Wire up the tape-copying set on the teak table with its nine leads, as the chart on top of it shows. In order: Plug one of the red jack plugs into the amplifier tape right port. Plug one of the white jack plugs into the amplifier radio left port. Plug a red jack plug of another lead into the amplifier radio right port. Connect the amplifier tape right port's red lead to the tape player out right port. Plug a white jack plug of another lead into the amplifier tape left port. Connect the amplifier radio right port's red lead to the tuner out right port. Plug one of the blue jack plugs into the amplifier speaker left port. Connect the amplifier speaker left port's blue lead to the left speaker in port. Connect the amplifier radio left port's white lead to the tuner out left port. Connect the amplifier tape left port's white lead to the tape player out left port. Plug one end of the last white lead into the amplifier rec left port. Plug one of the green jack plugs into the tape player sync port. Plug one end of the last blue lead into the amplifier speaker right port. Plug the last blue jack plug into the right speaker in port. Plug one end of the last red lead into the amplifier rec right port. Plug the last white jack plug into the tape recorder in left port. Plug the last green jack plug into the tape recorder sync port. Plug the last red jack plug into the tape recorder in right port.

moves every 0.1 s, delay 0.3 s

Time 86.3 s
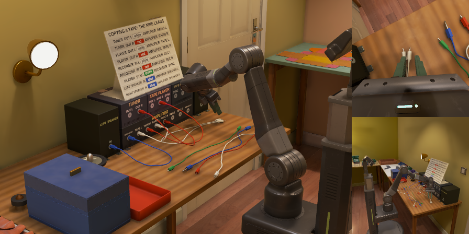C521 R545720847544587523547500412021e563632760

R500499499500500500500
hold
R500499500500499500523
R502499506500497500500
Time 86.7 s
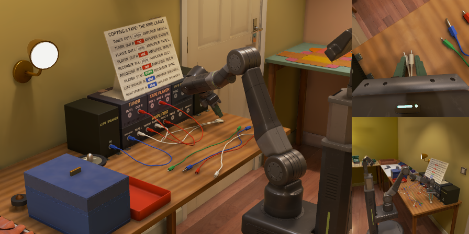C521 R546723849546587521541500409021e561635764

R504500513500494500500
R505501519500491500500
R505502521500490500500
R504507517500492500500
